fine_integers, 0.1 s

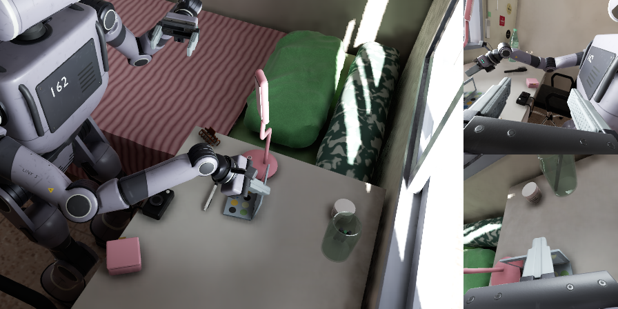R 666 25 124, 65 38 -66, 21 -92 -33, 0. L 287 260 302, 20 -98 -7, -98 -20 4, 94. Camera 807 -664 1027, -22 63 -74, 92 38 5
66564,2470,12379,-25519,-978,-10240,0,28683,25974,30156,14306,-11178,12895,9400

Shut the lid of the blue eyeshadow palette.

69171,3696,10774,-25473,-994,-10298,3,28674,25989,30156,14300,-11180,12893,9400
